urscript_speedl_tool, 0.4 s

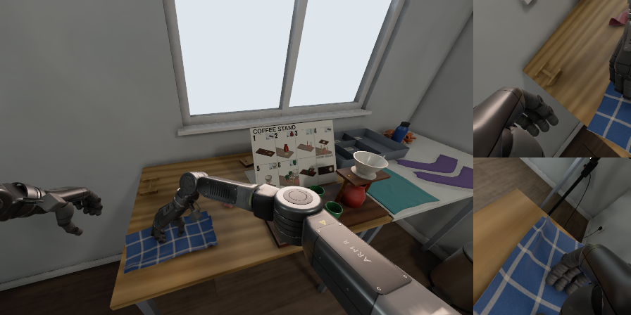R -213 557 352, 0 100 -1, -93 0 -36, 36, tips 15 22 124, 21 73 125, 4 73 125, -12 75 122, -28 77 109. L -390 402 296, 0 100 0, -6 0 -100, 44, tips 15 -17 124, 21 -77 126, 4 -76 126, -12 -77 122, -27 -79 109. Base. Camera 1353, 1 55 83, 100 -1 0

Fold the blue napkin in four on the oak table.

speedl(in_tool([0.000, -0.001, 0.006, 0.00, 0.00, 0.00]), a=5) # right
rq_move(142) # right
set_thumb([0.000, -0.005, 0.001]) # right
set_index([0.002, 0.004, 0.001]) # right
set_middle([0.000, 0.003, 0.000]) # right
set_ring([0.000, 0.000, 0.000]) # right
set_little([0.000, 0.000, 0.000]) # right
speedl(in_tool([0.001, -0.001, 0.000, 0.00, 0.00, 0.00]), a=5) # left
rq_move(137) # left
set_thumb([0.000, 0.000, 0.000]) # left
set_index([0.000, 0.000, 0.000]) # left
set_middle([0.000, 0.000, 0.000]) # left
set_ring([0.000, 0.000, 0.000]) # left
set_little([0.000, 0.000, 0.000]) # left
set_base([0.000, 0.000, 0.000])
